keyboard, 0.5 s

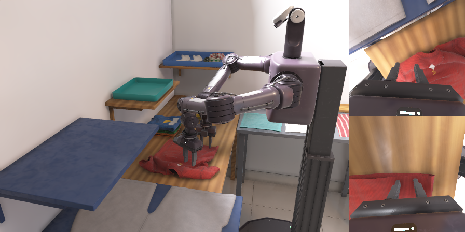R 157 827 1515, 0 100 0, 94 0 -34, 36. L 49 734 1193, 0 100 0, -68 0 73, 40. Base. Camera 1624, -1 39 92, 100 3 0

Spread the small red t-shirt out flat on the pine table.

R> f2 x12
